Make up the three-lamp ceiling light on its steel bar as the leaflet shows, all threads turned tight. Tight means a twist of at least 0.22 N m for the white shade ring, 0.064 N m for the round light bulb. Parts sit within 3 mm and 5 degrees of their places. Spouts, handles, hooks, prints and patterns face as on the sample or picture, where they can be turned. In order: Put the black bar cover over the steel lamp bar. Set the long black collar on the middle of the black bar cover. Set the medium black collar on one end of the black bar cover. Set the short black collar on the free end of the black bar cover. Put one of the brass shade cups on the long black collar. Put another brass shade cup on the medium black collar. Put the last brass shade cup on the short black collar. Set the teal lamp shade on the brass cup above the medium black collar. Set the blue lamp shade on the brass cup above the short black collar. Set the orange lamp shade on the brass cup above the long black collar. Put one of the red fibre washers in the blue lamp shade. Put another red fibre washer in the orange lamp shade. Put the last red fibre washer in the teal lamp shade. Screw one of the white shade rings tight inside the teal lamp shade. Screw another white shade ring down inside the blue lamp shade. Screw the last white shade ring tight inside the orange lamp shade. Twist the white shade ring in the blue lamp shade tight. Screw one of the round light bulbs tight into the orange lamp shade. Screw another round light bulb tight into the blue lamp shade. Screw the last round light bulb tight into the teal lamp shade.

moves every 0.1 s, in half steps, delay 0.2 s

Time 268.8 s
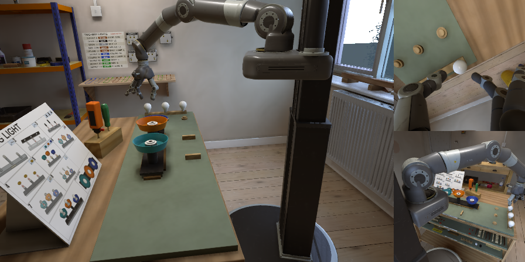C521 R428584624501600499411501546057t500459676i530623659m500539678r470622660e497475566

hold
hold
R500498500
hold
hold
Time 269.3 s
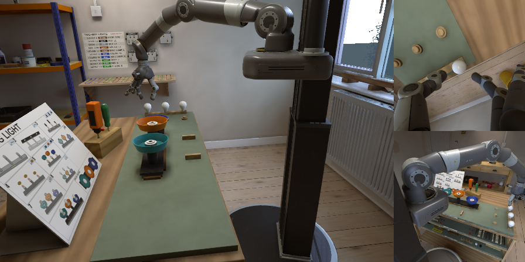C521 R428584624500600500411500546057t500459676i530623659m500539678r470622660e497474566

R498500500
hold
hold
hold
R500512500
R500528500
